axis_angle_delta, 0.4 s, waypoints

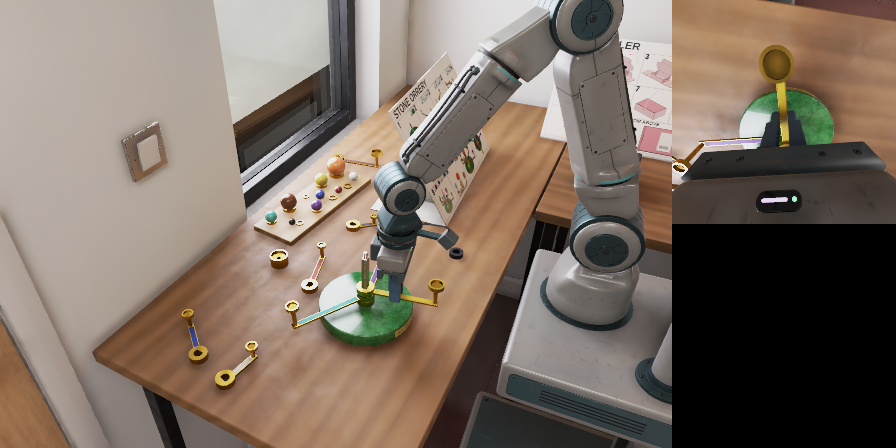R 378 176 67, 0 0 -100, -14 99 0, 11. Base. Camera 128 887 758, 38 -72 -58, -90 -44 -3

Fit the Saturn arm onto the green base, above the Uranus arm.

position: 0.0 0.1 -0.2; rotation: -0.35 -0.93 -0.12 0.2; gripper: 0.0
base: 0.0 0.0 0.1
